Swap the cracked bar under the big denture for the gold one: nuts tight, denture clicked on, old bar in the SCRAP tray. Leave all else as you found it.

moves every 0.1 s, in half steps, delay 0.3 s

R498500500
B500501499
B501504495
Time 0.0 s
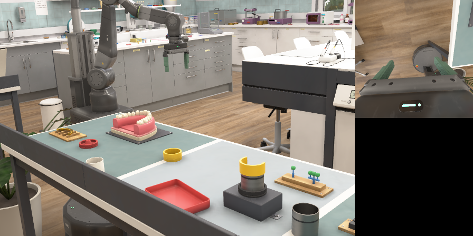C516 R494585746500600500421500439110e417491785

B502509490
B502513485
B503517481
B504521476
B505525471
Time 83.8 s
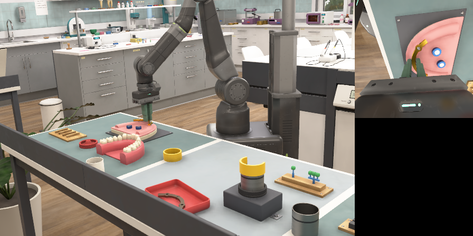C516 R461624662500600500425500433012e519493661

hold
R502490500
R500472500500498500500
R494466490500490500509
R483472471500476500500
R472486449500464500500
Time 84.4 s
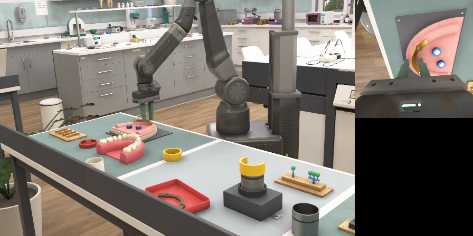C516 R461623662500600500425500433026e520493661

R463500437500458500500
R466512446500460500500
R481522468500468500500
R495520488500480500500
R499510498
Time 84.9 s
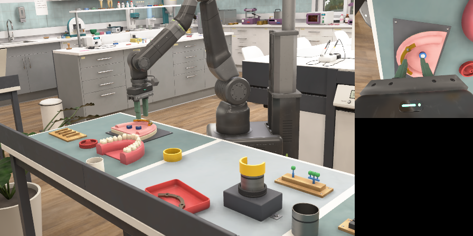C516 R455618652500600500445500417035e520493658

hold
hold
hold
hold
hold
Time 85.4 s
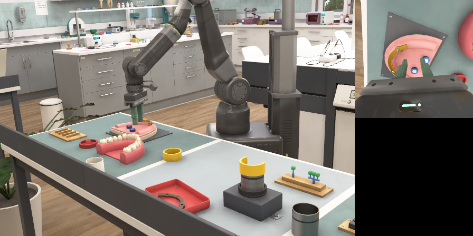C516 R452622648500600501459501409035e515495655

R501500502
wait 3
R491498485
R479498470
R476500467
R479500470
R488500482
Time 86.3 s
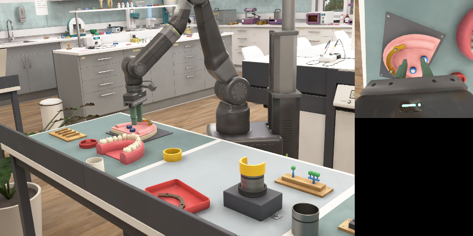C516 R450622646500600501459501409035e514496655

R497498495
hold
hold
R501510502
R501520502
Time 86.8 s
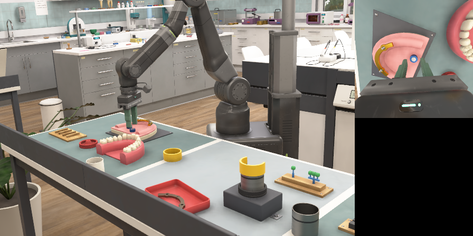C516 R446622640500600501459501409035e511498651

R502524500
R502522500
R502512500
hold
hold
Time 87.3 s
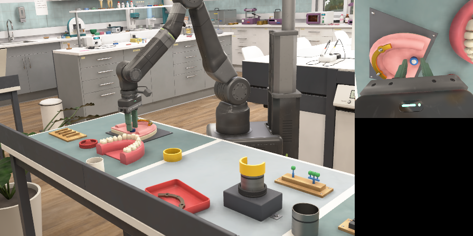C516 R446626640500600501459501409035e508499650

R502498500498500500465
hold
hold
hold
hold
hold
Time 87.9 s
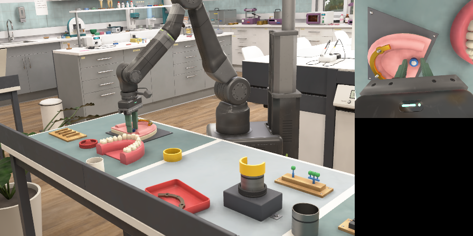C516 R447627640501600500459500409035e507499650

hold
hold
R501480502
R501460504500498502500
R503456511500496502500
R508464525500492500500
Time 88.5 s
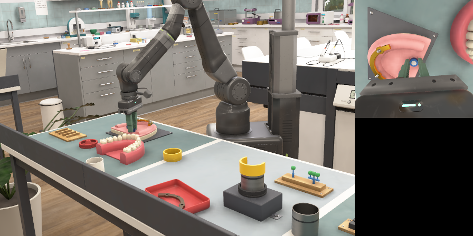C516 R447627640501600500459500409022e507499650

R513476555500488498500
R516488581500486500500
R518494591502486500500
R519498587502488500500
R513504563500492500500
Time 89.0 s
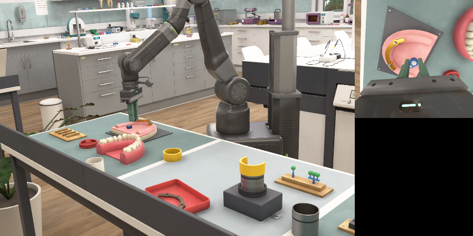C516 R448618649500600499466500406022e514495655

R508508539500496500500
R504506517502498500500
hold
hold
hold
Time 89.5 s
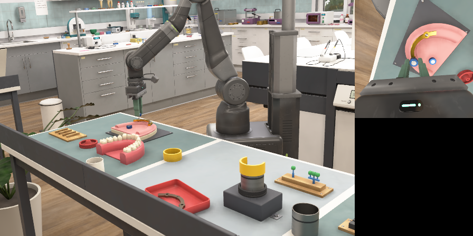C516 R451618667500600499473499404022e517494663

R502502500
R502506500
R502508500
R502508500
R502508500
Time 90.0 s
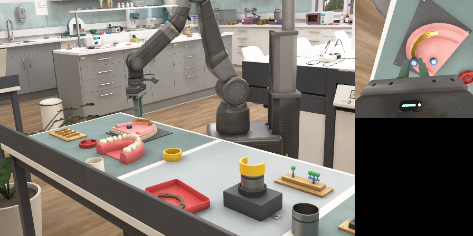C516 R451619667500600500474500404022e516494663

R502508500
hold
R502500500
hold
hold
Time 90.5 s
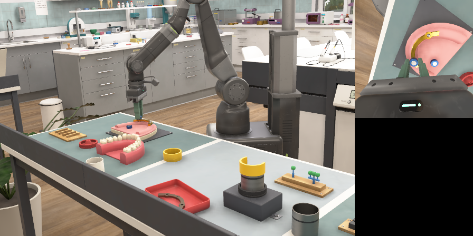C516 R451621667500600500474500404022e514495662

R502500500500550500500
R502500500500600500500
R502500500500614500500
R502500500500614500500
R500500500500616500500
R500500500500618500500
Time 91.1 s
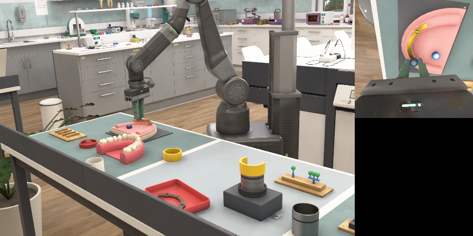C516 R451621666500600500432500427022e514495662

R500500500500616500500
R501500502500616500500
R501500502500616500500
R501500502500616500500
R501500502500616500500
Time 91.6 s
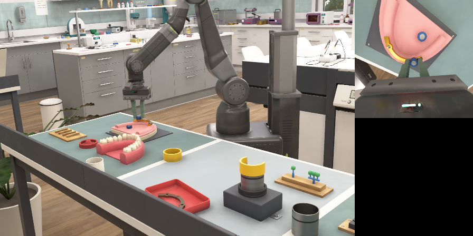C516 R451621666500600500404500529022e514495662

R501500502500618500500
R501500502500618500500
R501500502500616500500
R501500502500616500500
R501500502500616500500
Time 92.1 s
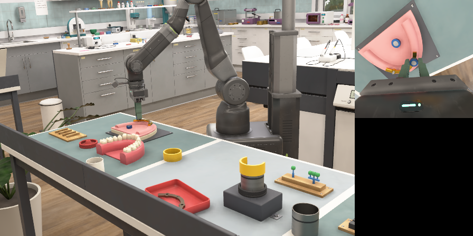C516 R451621667500600500485500599022e514495662

R501500502500616500500
R501500502500616500500
R502500500500616500500
R502500500500616500500
R502500500500616500500
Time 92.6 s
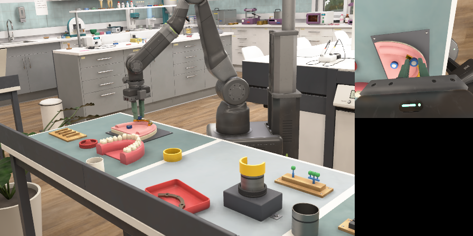C516 R451621667500600500582500557022e514495662

R502500500500608500500
R502500500500568500500
hold
hold
R502500500500500500500
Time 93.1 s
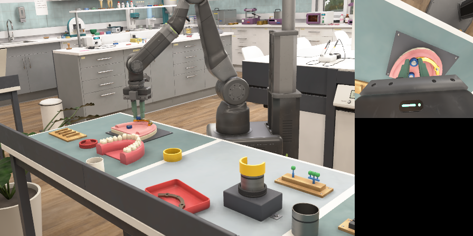C516 R451622667500600500591500458022e514495662

hold
R502500500500500500510
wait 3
R502500500500492500500
R502500500500450500500
R500498500500406500500
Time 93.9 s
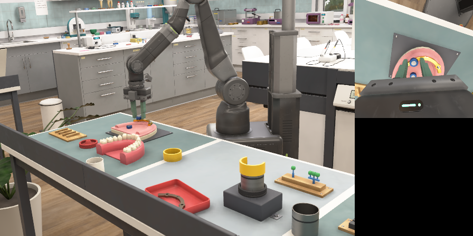C516 R451622667500600500589500454032e514495662

R500498500500388500500
R502498500500384500500
R502500500500384500500
R502500500500384500500
R502498500500384500500
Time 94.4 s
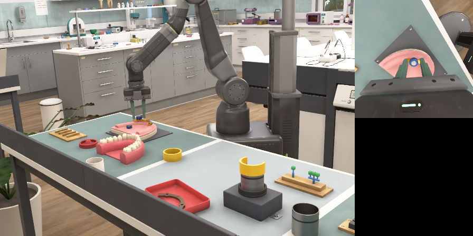C516 R451622667500600500597500523032e514495662

R502498500500384500500
R500498500500384500500
R500500500500384500500
R502500500500384500500
R502498500500384500500
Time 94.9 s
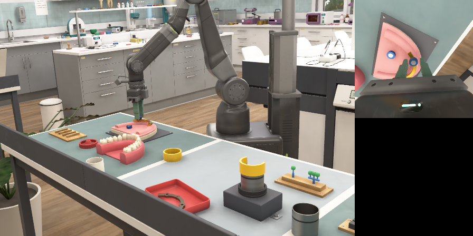C516 R451622667500600500522500598032e514495662

R502498500500384500500
R502498500500384500500
R502500500500384500500
R500500500500384502500
R500498500500382502500
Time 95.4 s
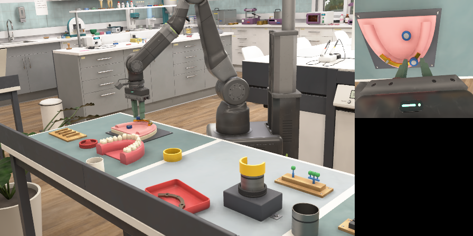C516 R451621667500600500422500562032e514495662

R502498500500382500500
R502498500500384500500
R502500500500384500500
R502500500500384500500
R502498500500392500467
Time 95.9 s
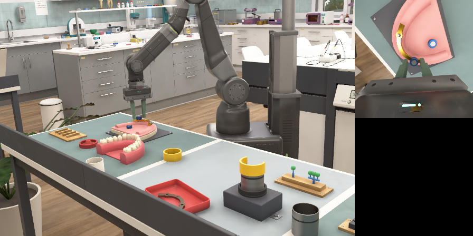C516 R451621667500600500410500457032e514495662

R500498500500434502500
R500498500500478502500
R502500500
R502500500500508500500
R502500500500550500500
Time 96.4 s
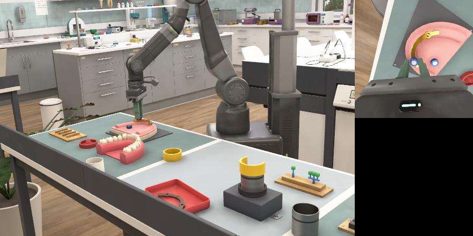C516 R451621667500600500473500404023e514495662

R502500500500594500500
R502500500500612500500
R502500500500616500500
R502500500500616500500
R502500500500616500500
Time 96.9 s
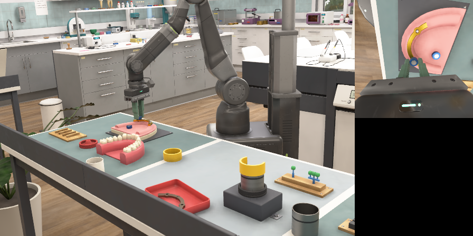C516 R451621667500600500432500427022e514495662

R502500500500618500500
R502500500500618500500
R502500500500616500500
R502500500500616500500
R502500500500616500500
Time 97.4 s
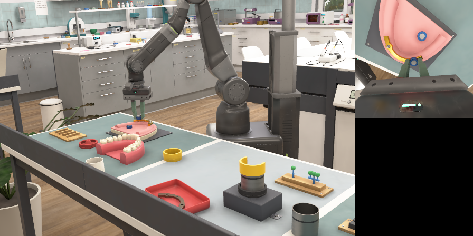C516 R451621667500600500405500530022e514495662

R502500500500616500500
R502500500500616500500
R501500502500616500500
R501500502500616500500
R501500502500616500500
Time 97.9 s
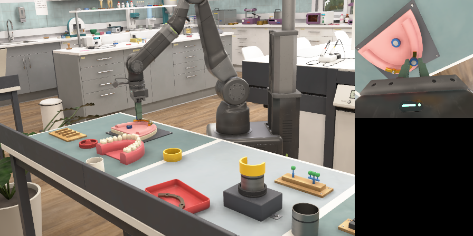C516 R451621667500600500484500599022e514495662

R501500502500616500500
R501500502500618500500
R501500502500618500500
R501500502500616500500
R501500502500616500500
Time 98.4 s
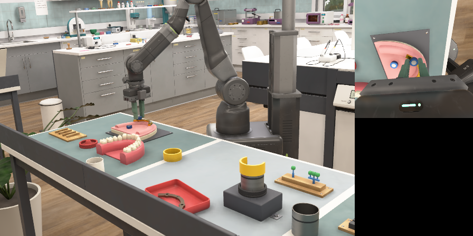C516 R451622667500600500582500557022e514495662

R501500502500608500500
R501500502500566500500
R501500502500522500500
R501500502500504500500
hold
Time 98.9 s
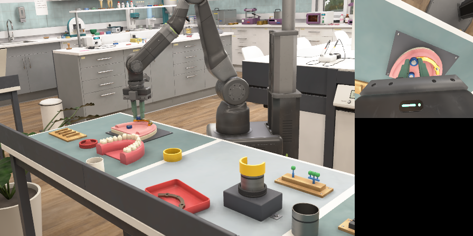C516 R451622666500600500591500458022e514495662

R501500502500500500510
hold
hold
hold
R502498500500490500500
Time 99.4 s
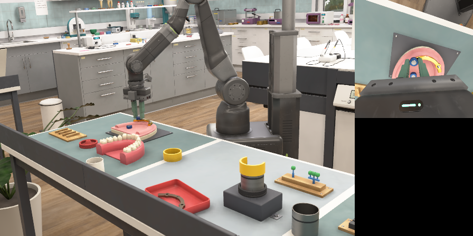C516 R451622667500600500589500454024e514495662

R502498500500448500500
R502500500500406500500
R502500500500388500500
R502500499500384500500
R502498499500384502500
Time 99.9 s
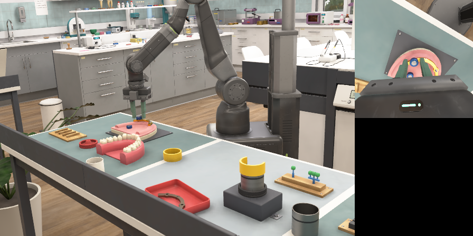C516 R451622667500600500595500470032e514495663

R500498500500384502500
R500498502500384500500
R500500500500384500500
R502500500500384500500
R502500500500384500500
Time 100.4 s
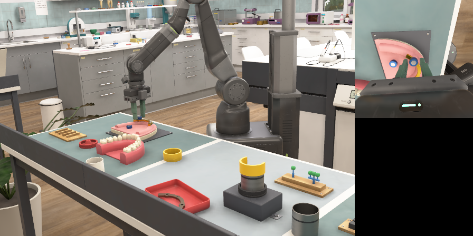C516 R451622667500600500562500579032e514495662

R502498500500384500500
R502498500502384500500
R502498500502384500500
R502500500500384500500
R500500500500384500500
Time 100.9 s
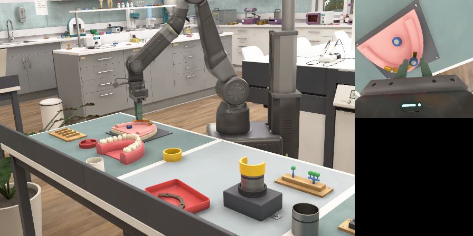C516 R451622667500600500457500590032e514495662

R500500500500384500500
R502498500500382500500
R502498500500384500500
R502498500500384500500
R502500500500384500500
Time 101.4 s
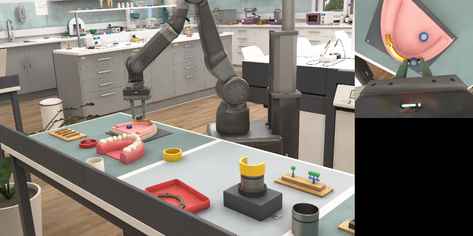C516 R451622667500600500400500500032e514495662

R502500500500384500500
R502500500500392500467
R502498500500432500500
hold
hold
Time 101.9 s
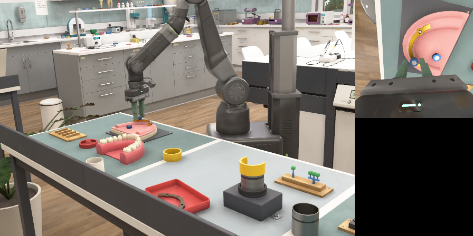C516 R451622667500600500455500411032e514495662

R500500500
hold
R501500502500508500500
R501500502500550500500
R501500502500594502500
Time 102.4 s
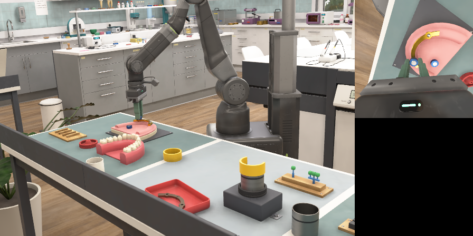C516 R451622667500600500474500404022e514495662

R501500502500614502500
R501500502500618500500
R501500502500618500500
R501500502500618500500
R501500502500618500500
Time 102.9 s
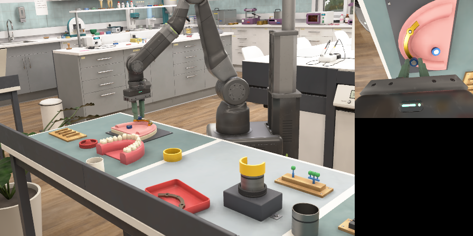C516 R451622667500600500424500435022e514495662

R501500502500618500500
R501500502500618502500
R501500502500618502500
R501500502500618500500
R501500502500618500500
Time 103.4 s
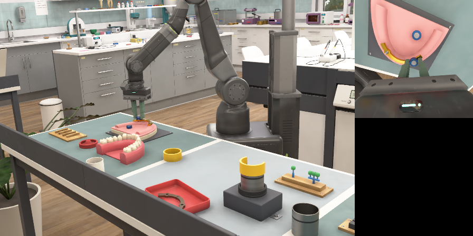C516 R451622666500600500413500549022e514495662

R501500502500618500500
R501500502500618500500
R502500500500618500500
R502500500500618500500
R502500500500618500500
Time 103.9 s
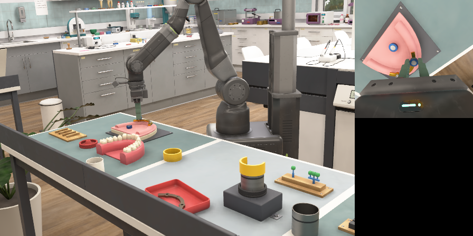C516 R451622667500600500506500600022e514495662

R502500500500616500500
R502500500500616500500
R502500500500616500500
R502500500500616500500
R502500500500608500500
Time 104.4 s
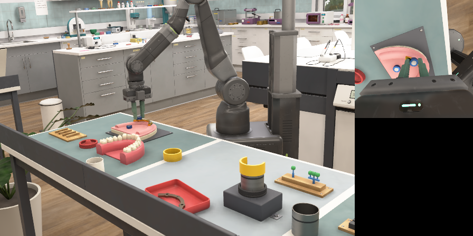C516 R451622667500600500593500538022e514495662

R502500500500568500500
hold
hold
R502500500500500500500
hold
